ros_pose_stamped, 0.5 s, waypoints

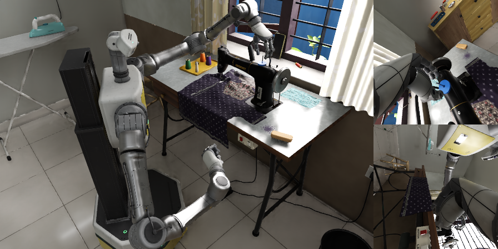R 432 -178 717, 62 73 -29, -59 67 45, 0, tips 22 48 87, 19 52 135, 6 47 80, -11 44 71. L 746 140 1031, 12 4 -99, -46 89 -2, 41, tips 14 -21 134, 25 -78 135, 7 -78 135, -11 -44 68. Base. Camera 165 -1117 1607, 11 79 -60, 98 -17 -5
right_pose: {position: {x: 0.4323, y: -0.1776, z: 0.7172}, orientation: {x: -0.152, y: 0.787, z: 0.373, w: 0.466}}
right_gripper: {position: 0.0000}
right_thumb: {thumb_x: 0.0225, thumb_y: 0.0479, thumb_z: 0.0870}
right_index: {index_x: 0.0189, index_y: 0.0515, index_z: 0.1345}
right_middle: {middle_x: 0.0063, middle_y: 0.0467, middle_z: 0.0801}
right_ring: {ring_x: -0.0107, ring_y: 0.0435, ring_z: 0.0714}
left_pose: {position: {x: 0.7464, y: 0.1403, z: 1.0306}, orientation: {x: -0.236, y: 0.970, z: 0.003, w: 0.060}}
left_gripper: {position: 0.0409}
left_thumb: {thumb_x: 0.0138, thumb_y: -0.0213, thumb_z: 0.1341}
left_index: {index_x: 0.0252, index_y: -0.0783, index_z: 0.1352}
left_middle: {middle_x: 0.0067, middle_y: -0.0784, middle_z: 0.1353}
left_ring: {ring_x: -0.0111, ring_y: -0.0436, ring_z: 0.0685}
base: {forward: 0.0000, left: 0.0000, turn_left: 0.000}

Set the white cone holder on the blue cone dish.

right_pose: {position: {x: 0.4320, y: -0.1773, z: 0.7174}, orientation: {x: -0.152, y: 0.787, z: 0.373, w: 0.466}}
right_thumb: {thumb_x: 0.0228, thumb_y: 0.0484, thumb_z: 0.0876}
right_index: {index_x: 0.0184, index_y: 0.0525, index_z: 0.1346}
right_middle: {middle_x: 0.0062, middle_y: 0.0470, middle_z: 0.0805}
right_ring: {ring_x: -0.0105, ring_y: 0.0436, ring_z: 0.0716}
left_pose: {position: {x: 0.6827, y: 0.2167, z: 1.0633}, orientation: {x: -0.282, y: 0.958, z: 0.006, w: 0.059}}
left_gripper: {position: 0.0320}
left_thumb: {thumb_x: 0.0141, thumb_y: -0.0271, thumb_z: 0.1336}
left_index: {index_x: 0.0253, index_y: -0.0745, index_z: 0.1352}
left_middle: {middle_x: 0.0067, middle_y: -0.0748, middle_z: 0.1346}
left_ring: {ring_x: -0.0101, ring_y: -0.0436, ring_z: 0.0711}
base: {forward: -0.0001, left: -0.0001, turn_left: 0.000}
